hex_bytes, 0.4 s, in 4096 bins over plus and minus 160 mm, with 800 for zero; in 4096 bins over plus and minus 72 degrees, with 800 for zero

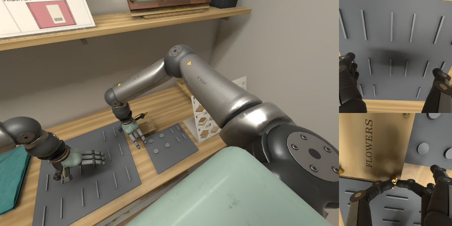R -208 633 380, 2 100 2, 68 0 -73, 5, tips 0 -14 129, 23 82 142, 0 9 131, -23 82 143. L -396 590 179, -1 100 -1, -89 -1 -46, 126, tips 0 92 134, 23 -90 136, 0 -90 136, -23 -90 137. Base. Head -34 49. Camera 695, 0 75 66, 100 0 0

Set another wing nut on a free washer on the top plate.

8198097657FF801807D6280077881C8008AF7968008B78288008B3790800800800800800800000800800800800800800800800800800800800800800800800800
